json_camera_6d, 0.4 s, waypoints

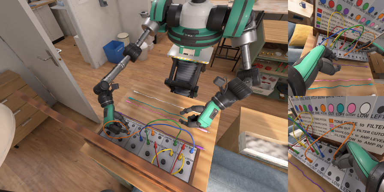R -83 153 601, 69 61 39, -29 72 -63, 0, tips 15 37 125, 16 56 126, 6 43 74, -10 40 66, -22 39 59. L 161 87 547, -67 12 73, 22 -91 36, 7, tips 15 -31 124, 16 -63 125, 7 -43 74, -10 -40 66, -22 -39 59. Base. Camera 635, -8 -67 -73
{"right": {"position": [-0.083, 0.153, 0.601], "rotation": [0.666, -0.319, -0.674, -0.288, 0.724, -0.627], "gripper": 0.000, "thumb": [0.015, 0.037, 0.125], "index": [0.016, 0.056, 0.126], "middle": [0.006, 0.043, 0.074], "ring": [-0.010, 0.040, 0.066], "little": [-0.022, 0.039, 0.059]}, "left": {"position": [0.161, 0.087, 0.547], "rotation": [-0.708, -0.403, -0.580, 0.225, -0.907, 0.355], "gripper": 0.007, "thumb": [0.015, -0.031, 0.124], "index": [0.016, -0.063, 0.125], "middle": [0.007, -0.043, 0.074], "ring": [-0.010, -0.040, 0.066], "little": [-0.022, -0.039, 0.059]}, "base": [0.000, 0.000, 0.000]}

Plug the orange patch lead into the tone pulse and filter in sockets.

{"right": {"position": [-0.082, 0.157, 0.605], "rotation": [0.666, -0.318, -0.674, -0.287, 0.725, -0.626], "gripper": 0.000, "thumb": [0.016, 0.052, 0.120], "index": [0.018, 0.041, 0.120], "middle": [0.006, 0.043, 0.071], "ring": [-0.010, 0.040, 0.063], "little": [-0.021, 0.040, 0.057]}, "left": {"position": [0.161, 0.088, 0.547], "rotation": [-0.708, -0.403, -0.580, 0.225, -0.907, 0.356], "gripper": 0.007, "thumb": [0.015, -0.031, 0.124], "index": [0.016, -0.062, 0.125], "middle": [0.007, -0.043, 0.073], "ring": [-0.010, -0.040, 0.065], "little": [-0.021, -0.039, 0.059]}, "base": [0.000, 0.000, 0.000]}
